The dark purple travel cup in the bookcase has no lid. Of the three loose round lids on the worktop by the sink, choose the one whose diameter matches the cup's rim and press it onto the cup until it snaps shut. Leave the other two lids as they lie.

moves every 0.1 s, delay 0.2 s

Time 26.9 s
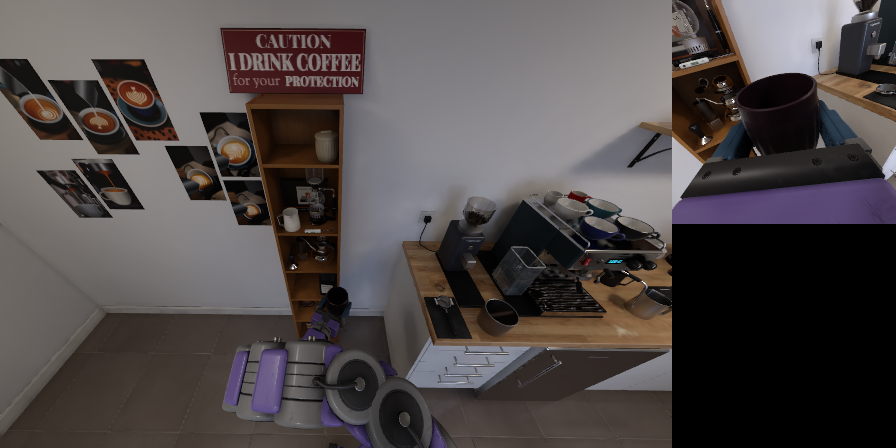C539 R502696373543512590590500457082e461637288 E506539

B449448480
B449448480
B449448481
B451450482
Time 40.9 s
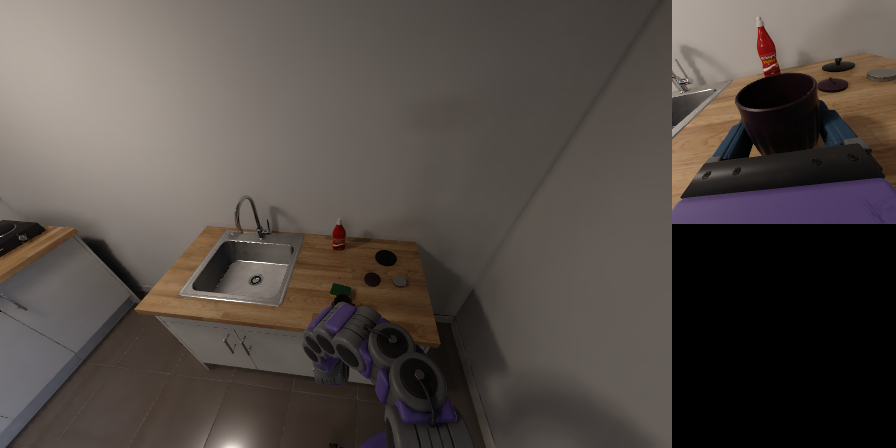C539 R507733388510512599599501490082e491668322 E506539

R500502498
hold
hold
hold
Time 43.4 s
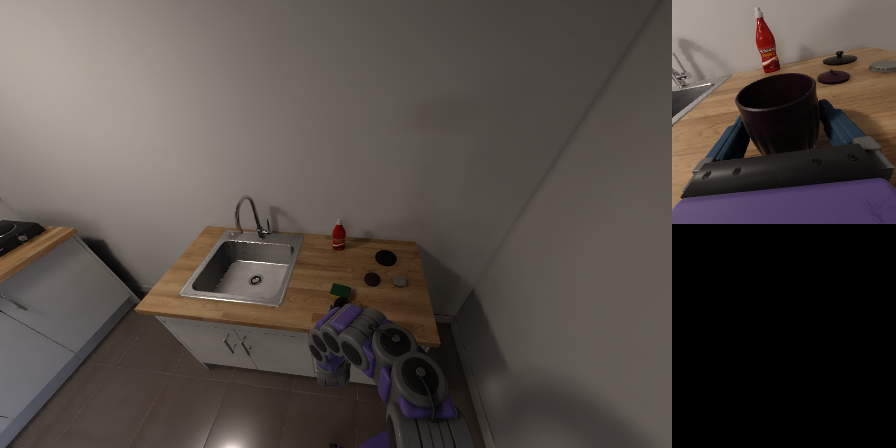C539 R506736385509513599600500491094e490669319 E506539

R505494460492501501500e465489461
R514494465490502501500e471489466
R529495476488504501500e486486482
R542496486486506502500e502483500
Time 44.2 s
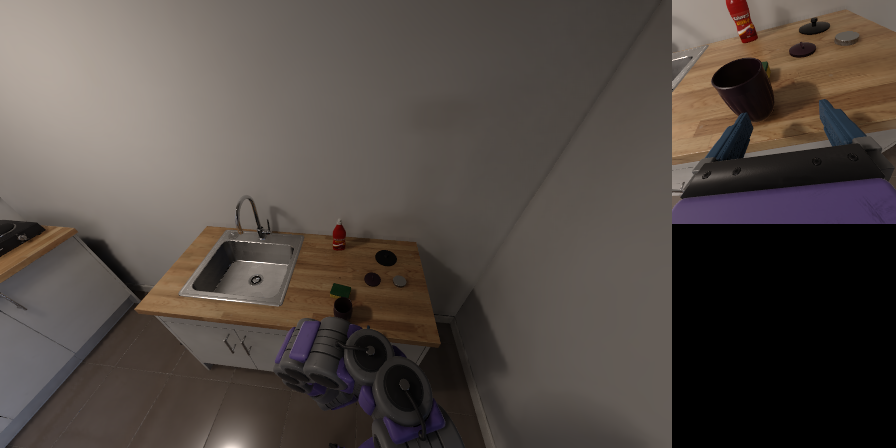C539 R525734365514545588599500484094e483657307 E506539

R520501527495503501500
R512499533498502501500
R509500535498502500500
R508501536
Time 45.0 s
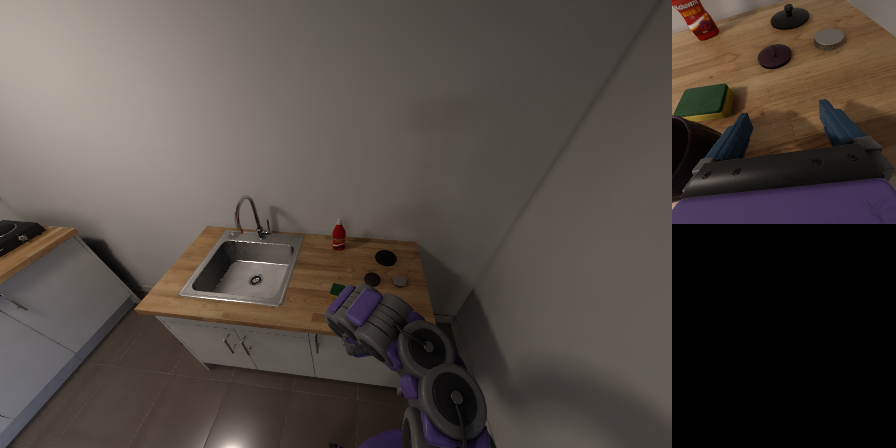C539 R539735390520555581597500476094e511643332 E506539

R508500536
R508501535499500501500
R509501535499501501500
R508499537499501501500
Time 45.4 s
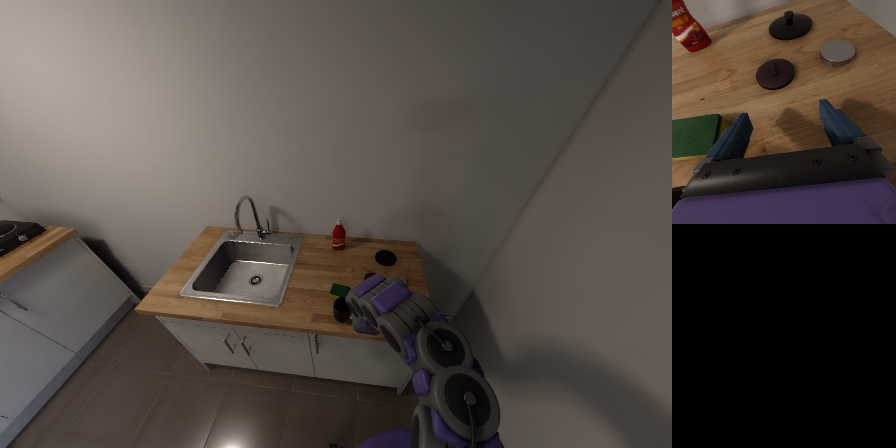C539 R542736407521557579597500474094e524643342 E506539

R507501535
R507501535499501500500
R508500534
R507501529499501501500
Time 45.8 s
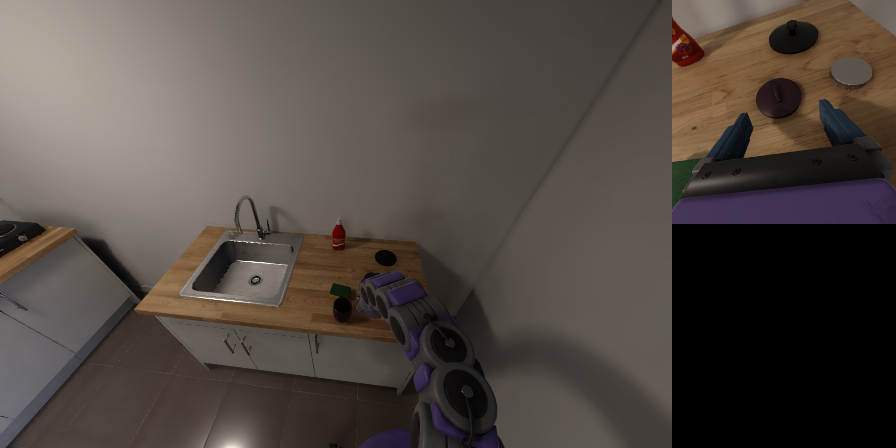C539 R546737423523558578596499472094e532646350 E506539

R505501521
R502500513
R501498505
R500499499
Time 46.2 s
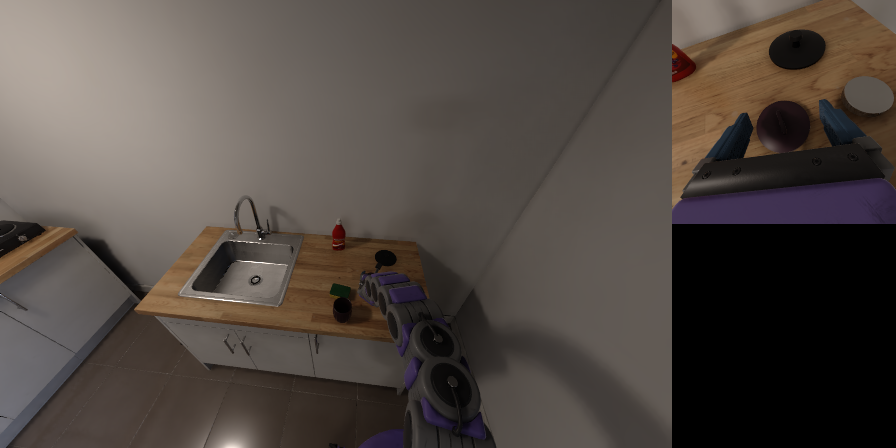C539 R548738436524560577596500471094e535649355 E506539

R501499498
hold
hold
hold
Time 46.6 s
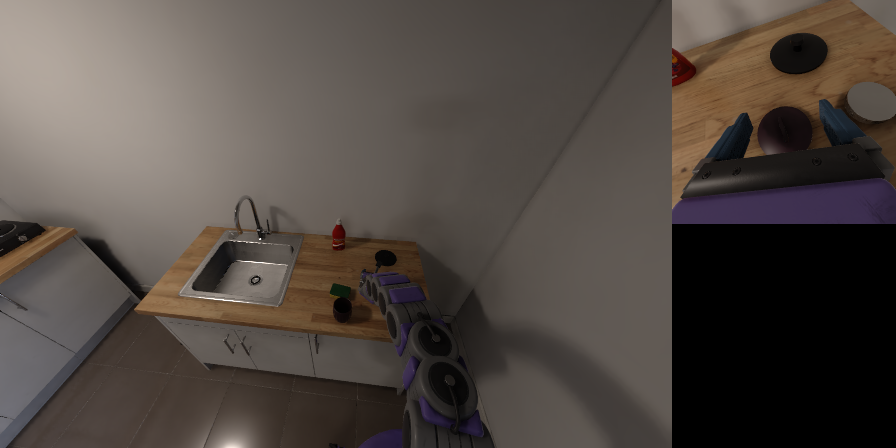C539 R548738437523560577596500471094e535650355 E506539

R500499498
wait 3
R500500498
R499501498
R498503498
R498503498
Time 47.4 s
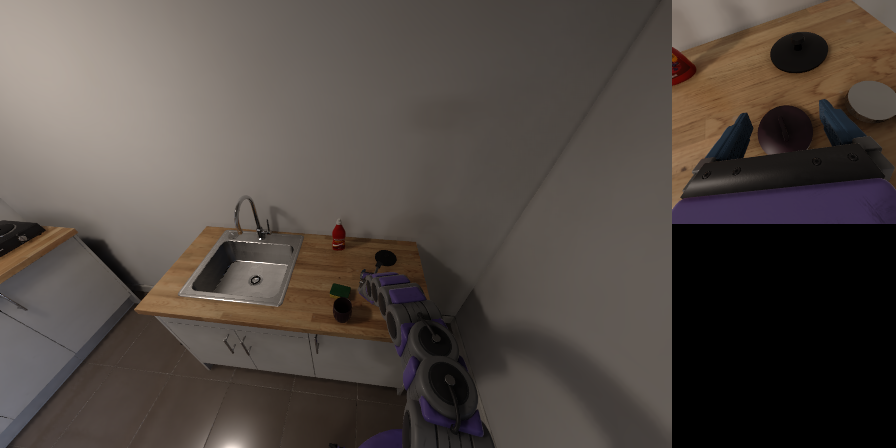C539 R548739436523560577596500471094e535650355 E506539

R499503497500501500500
R499503497
R499504498
R500504498
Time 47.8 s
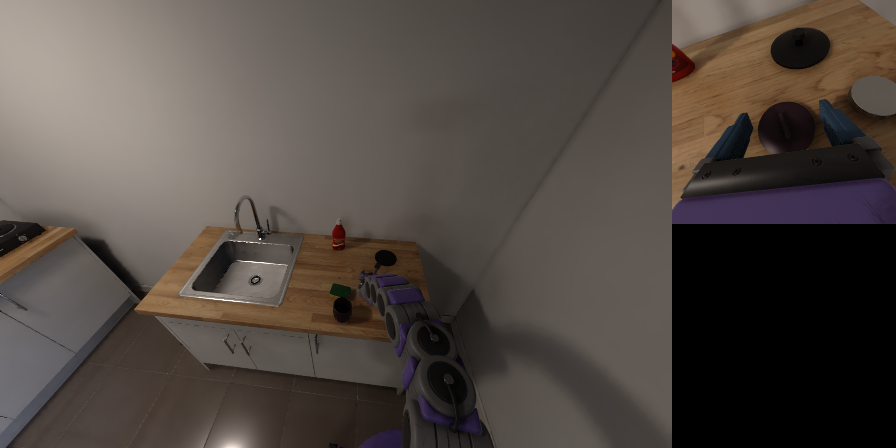C539 R547741436524560577596500470094e534652355 E506539

R500503498
R500503499
R501503500
R501503500
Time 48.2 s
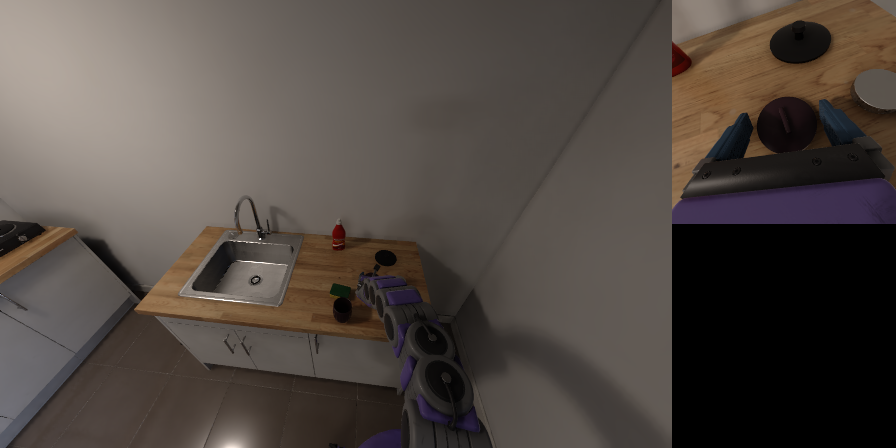C539 R546743435524560576595500470094e534655355 E506539

R501503499
R500504499
R501499499
hold
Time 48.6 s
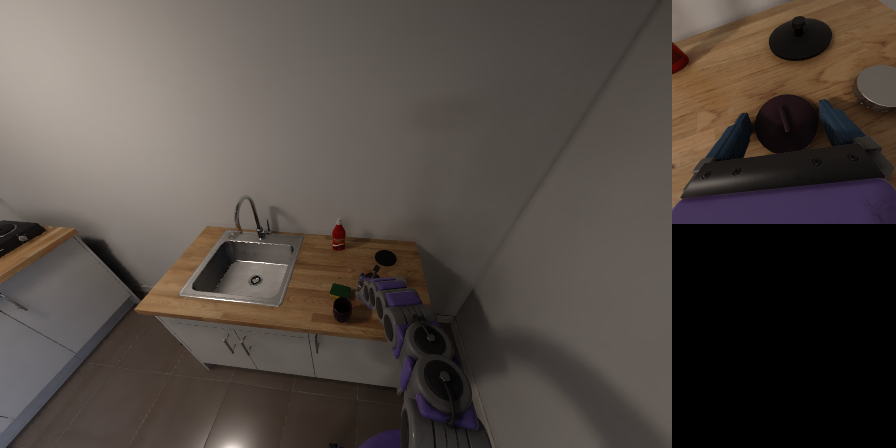C539 R547745436524559577595500470094e534657355 E506539

hold
hold
hold
hold
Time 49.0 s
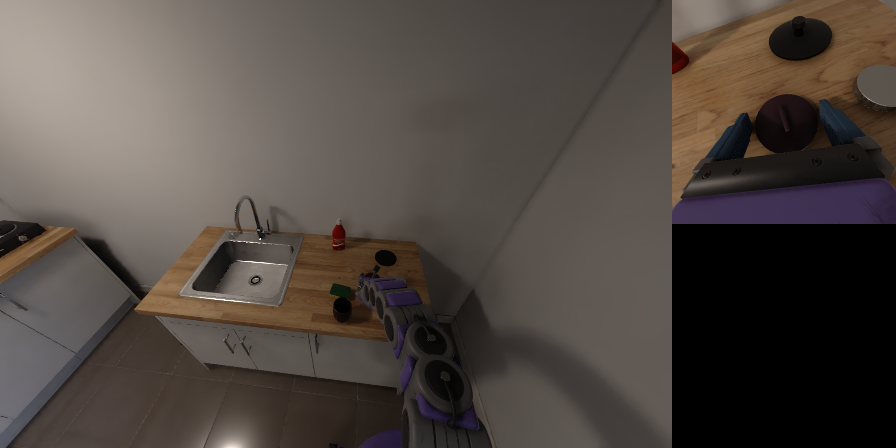C539 R547745436524559577595500470094e534656355 E506539

R500498499
R500498499500500500479
hold
hold
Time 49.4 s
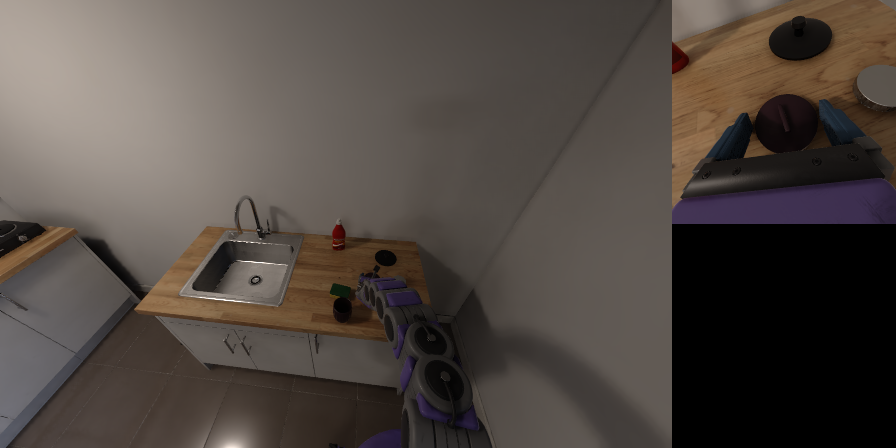C539 R546745436524560577595500470094e534656354 E506539

hold
hold
hold
hold
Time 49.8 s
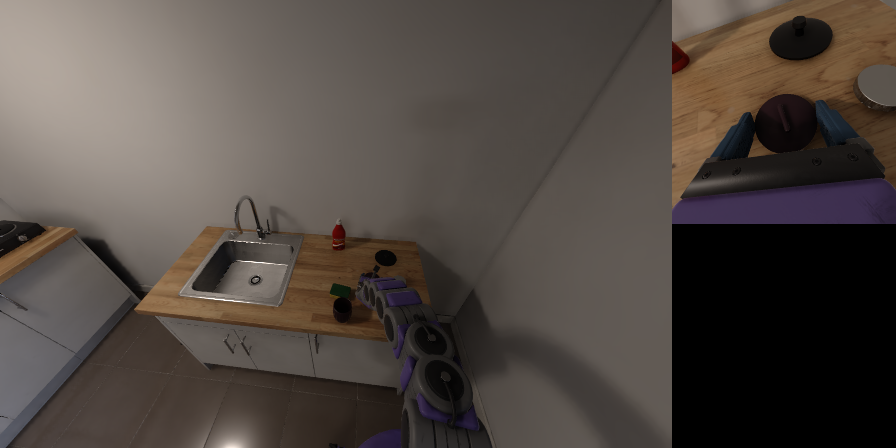C539 R546745436524560577595500470085e534656354 E506539

R501498499
R502497499
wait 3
R499491498
R498481495
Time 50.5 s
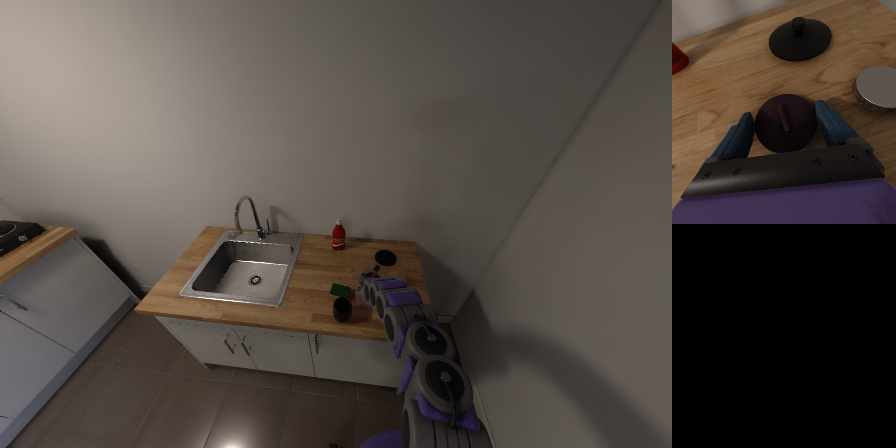C539 R547744436524560577595500470085e534656354 E506539

R497468492
R494459489
R493452488
R490454484
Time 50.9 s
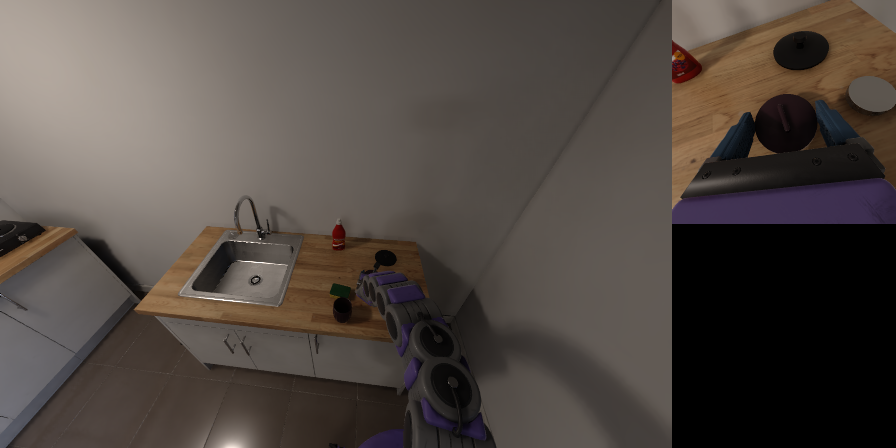C539 R545732433524559577596500471085e531643353 E506539

R485463479
R480474471
R474486464
R471496457
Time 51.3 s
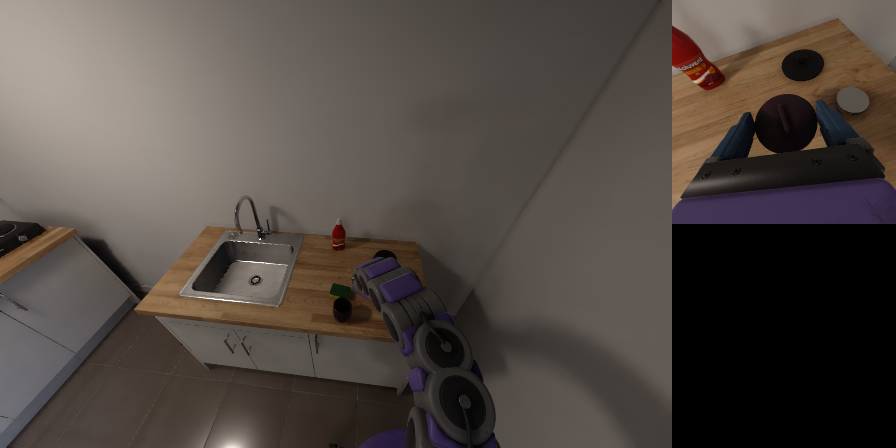C539 R540717426524559577596500471085e524628349 E506539

R470500456500500500500e453496473
R469501455
R469503454
R470501456
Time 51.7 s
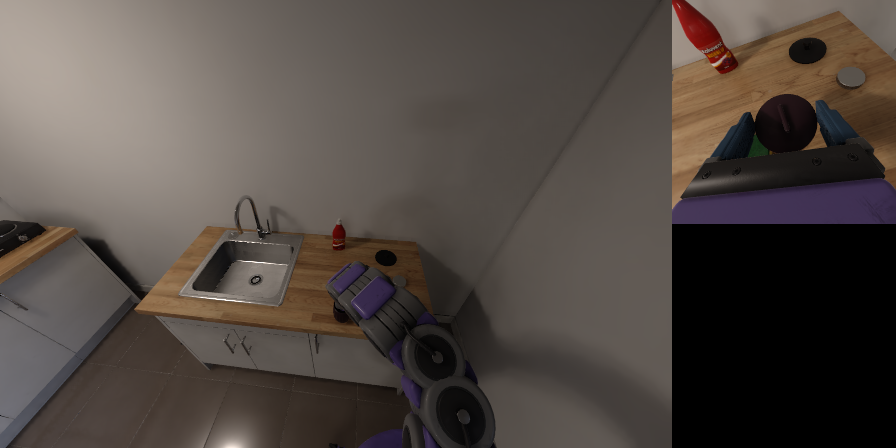C539 R527715409523559577596501471085e506623337 E506539

R474501458
R476501462
R479503465
R480503468
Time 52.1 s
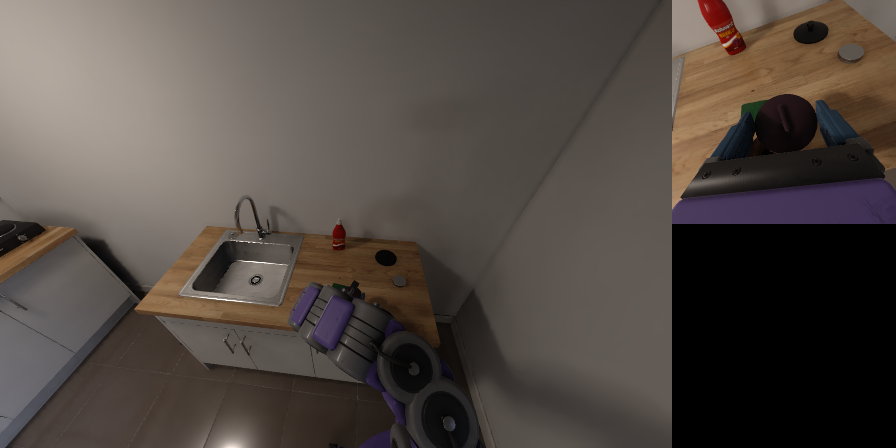C539 R515716391523559577596501471085e486625321 E506539

R482503469e473503476
R484503472e477504479
R487502478
R492501485
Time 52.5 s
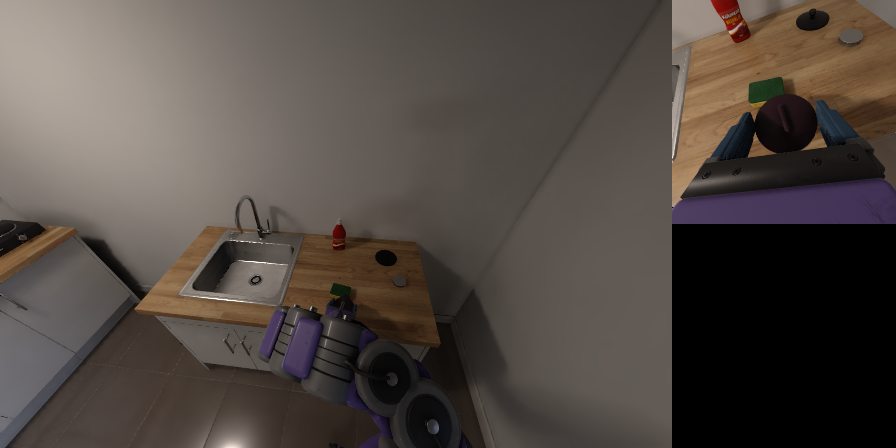C539 R507717378523559577596500471085e473628308 E506539

R498500492
hold
hold
hold
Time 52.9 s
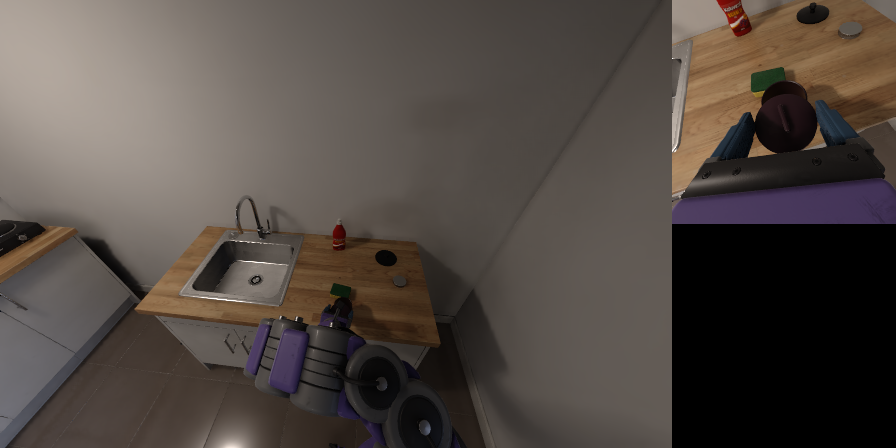C539 R504718374524559577596500471085e467629302 E506539

R502498501
R503499504501500500500
R504499508503500500500
R504500511504500499500
R504500511504500499500
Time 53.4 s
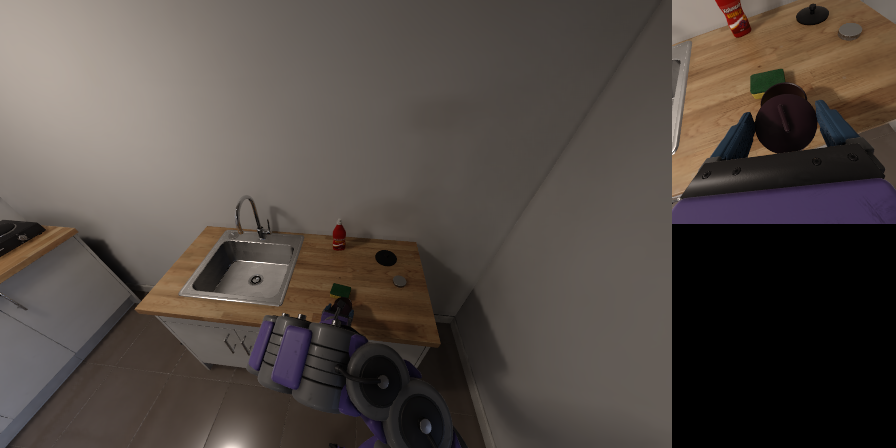C539 R504718376524558578595500470085e469630304 E506539

R504500510504500499500
R504500506503500499500
R503500502502500500500
R502500500
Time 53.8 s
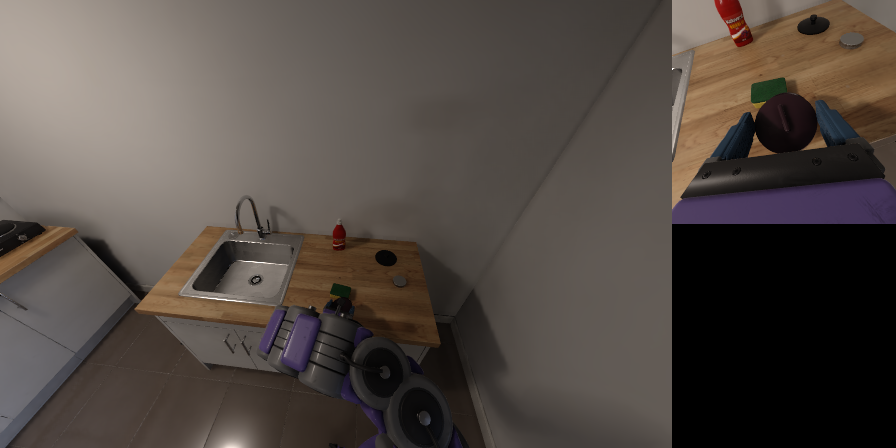C539 R506719381526554581595500470085e471632310 E506539

hold
hold
R501498498
hold
R501500499501499499500
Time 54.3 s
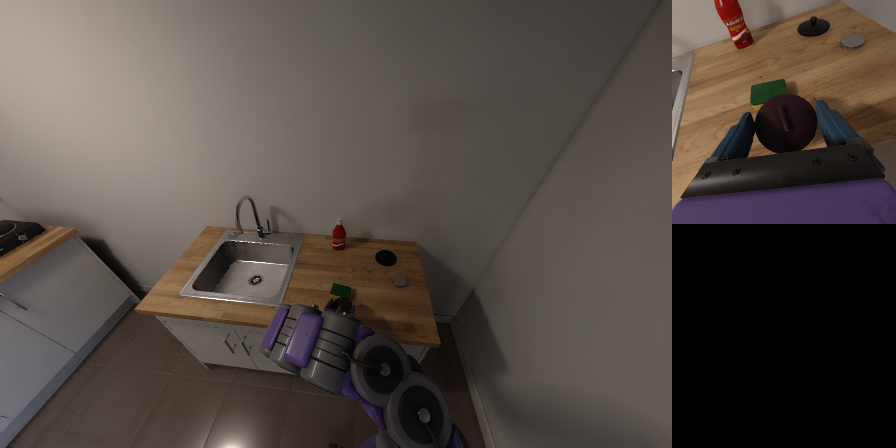C539 R506720381525553581595500470085e471633310 E506539

R502502500
R502501501
R502499502
R503498503
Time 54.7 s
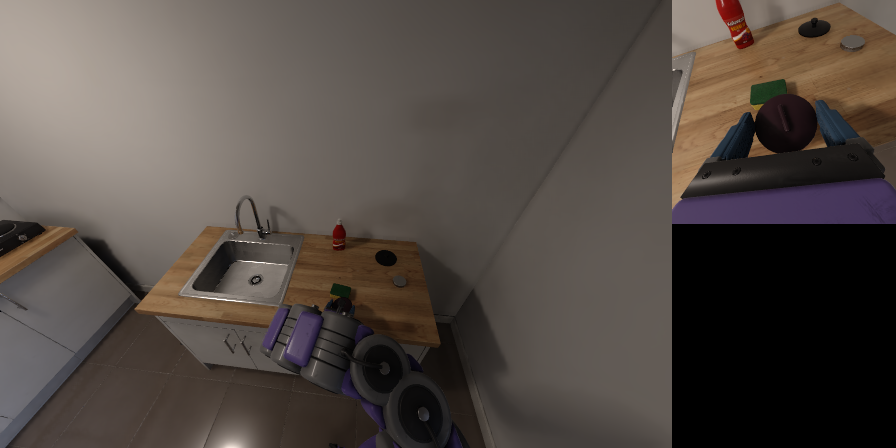C539 R506720381525552582596500471085e472634311 E506539

R503498504
R502498504
R502498503
R502498503
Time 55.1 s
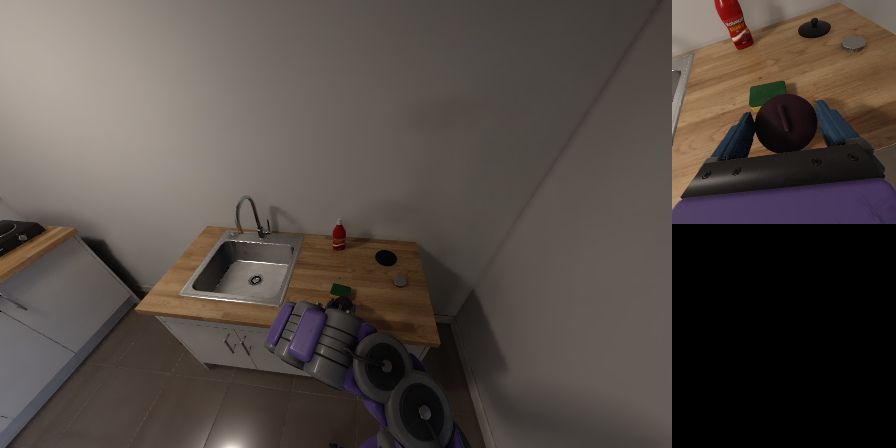C539 R507720383525552582596500471085e473633312 E506539

R502498503
R502499503499500501500
R502499502
R501499501498500501500
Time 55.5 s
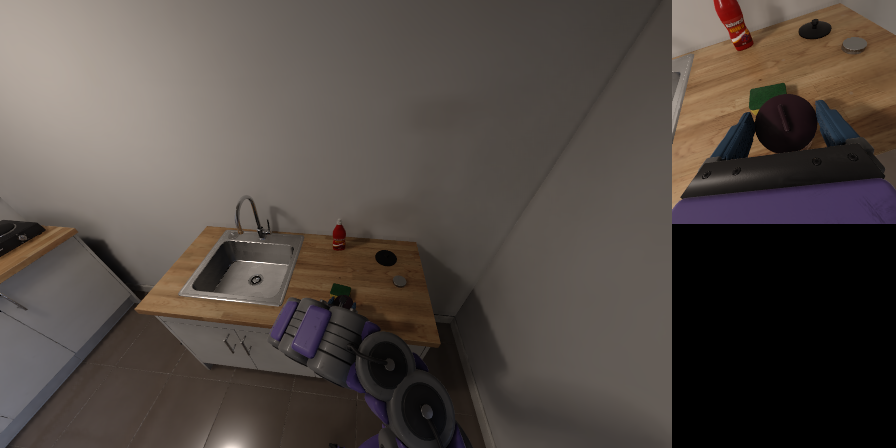C539 R507720385525552582596500471085e475633314 E506539

R501499500497500501500
R501499500497500501500
R502499500497500501500
R502500500497500501500
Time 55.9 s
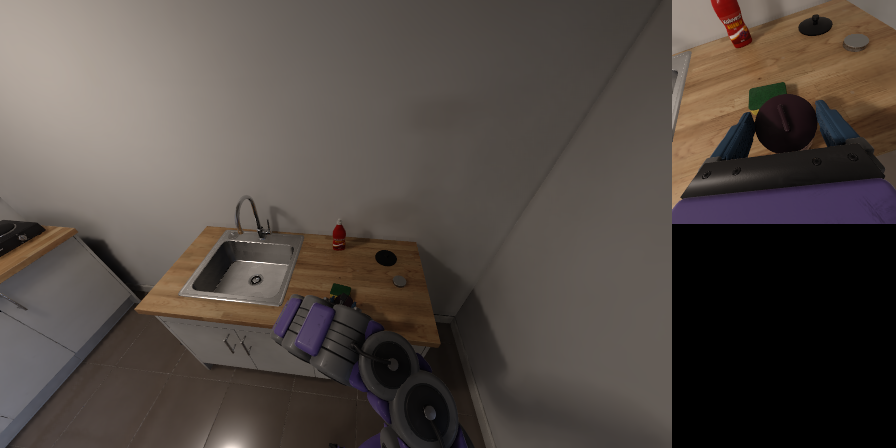C539 R507721386524556579596500471085e477631316 E506539

R502500499497500501500
hold
hold
hold
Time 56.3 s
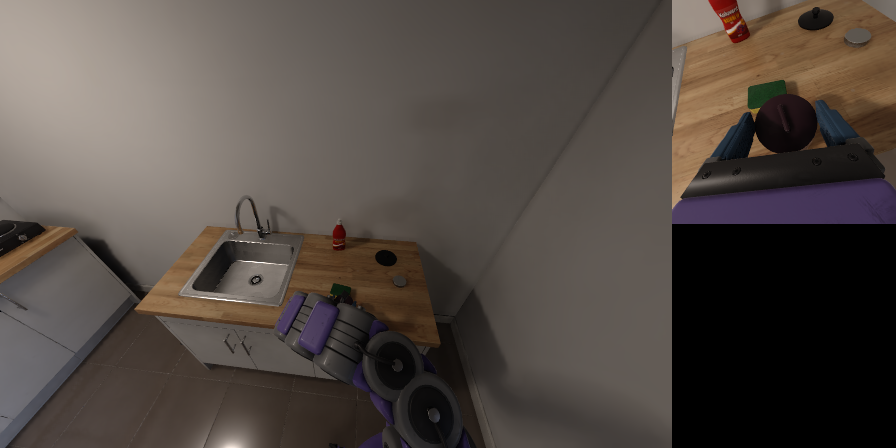C539 R508721386524559577596500471085e478629317 E506539

R501499499
hold
hold
hold
hold
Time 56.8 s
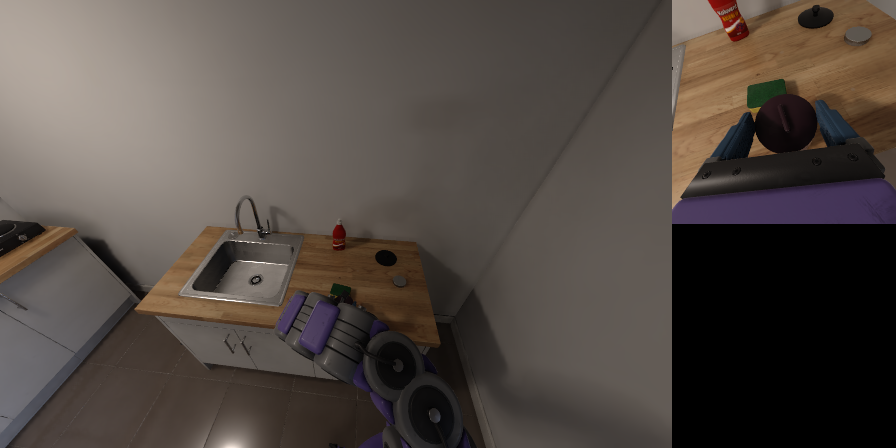C539 R508722386524559577596500470085e478630317 E506539

hold
hold
R501499498
hold
hold
hold
R501499499
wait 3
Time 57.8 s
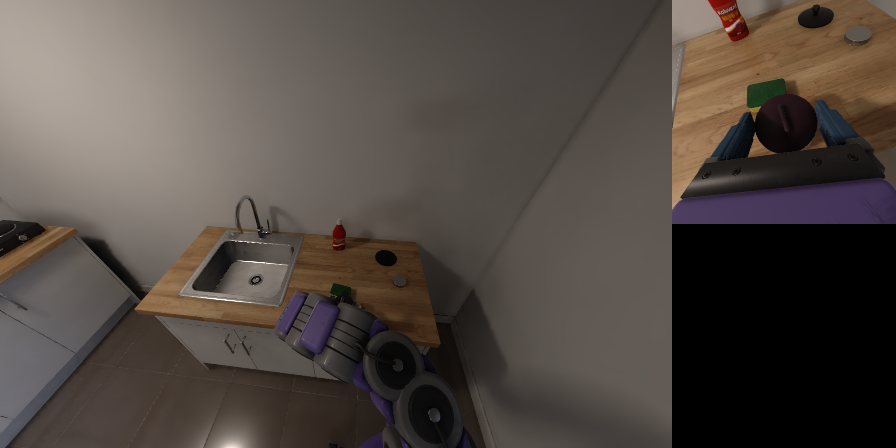C539 R508722386524559577596500470085e478630317 E506539

hold
R501499498
hold
hold
hold
hold
R501499499
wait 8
R501500499
R501503499
R501505499
R501506499
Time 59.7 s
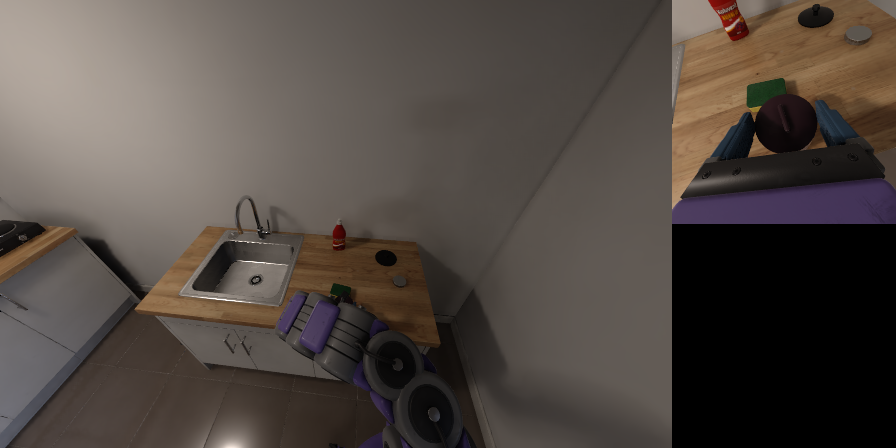C539 R507722386524559577596500470085e478630318 E506539

R501507499
R501508499
hold
R501508499
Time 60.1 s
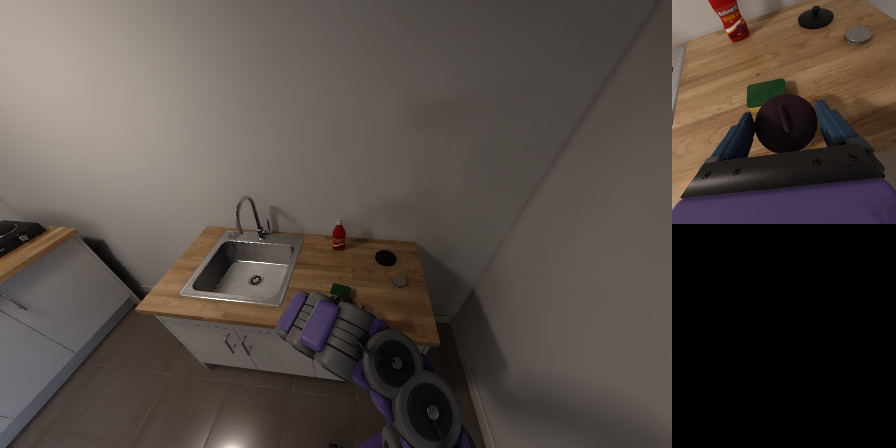C539 R507723387524558578596500470085e478631319 E506539

hold
R501509499
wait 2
R501500500499500500500
R501500499498500501500
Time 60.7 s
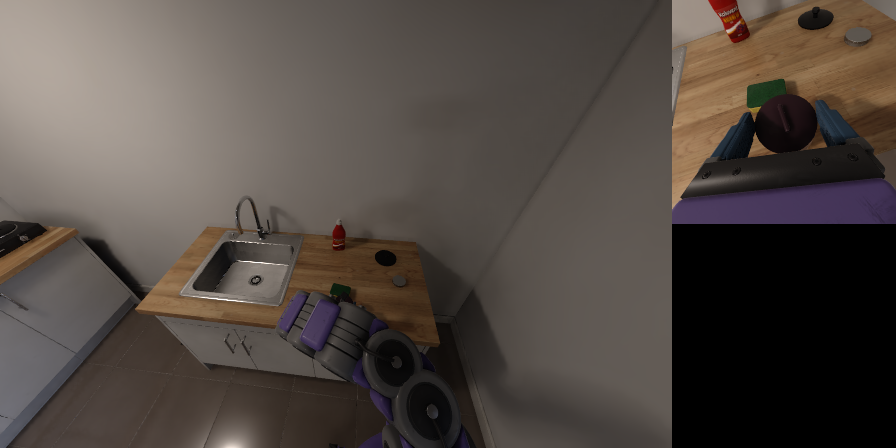C539 R507723388524558578596500470085e477632319 E506539

R502498499
R502494498
hold
hold
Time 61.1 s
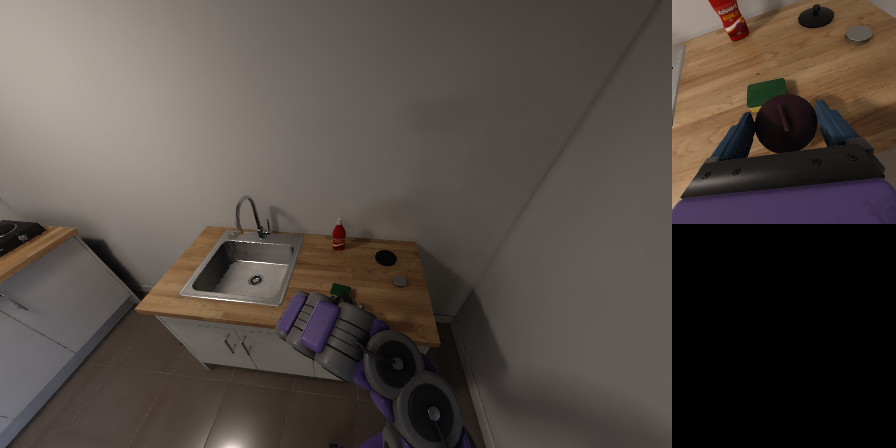C539 R507722386524559577596500470085e478630317 E506539

R501497499
hold
hold
hold
